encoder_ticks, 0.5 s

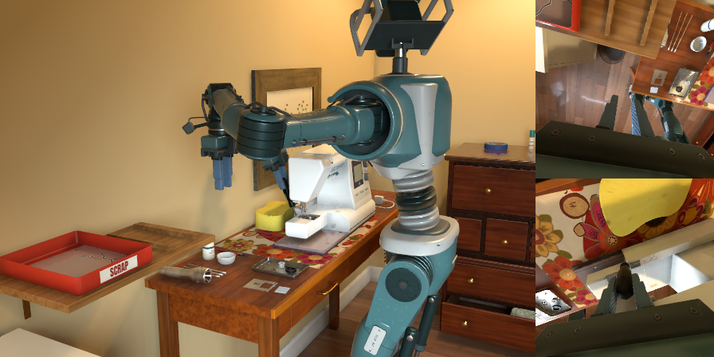R joints 81 35 -94 63 -92 98 -148, 519 -300 948, -29 -15 -94, -3 -99 17, 25. L joints 91 77 -79 123 96 -99 46, 359 328 1095, 1 0 -100, 1 -100 0, 24. Torso joints 471. Base. Camera -365 1397 1382, 48 -85 -21, -87 -49 -2
2971,2447,981,2765,1000,3163,361,25,3079,2927,1149,3443,3145,919,2575,24,471,0,0,2048

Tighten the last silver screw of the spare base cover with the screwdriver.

2967,2452,980,2771,998,3155,178,0,3079,2926,1149,3443,3144,919,2575,25,471,0,0,2048
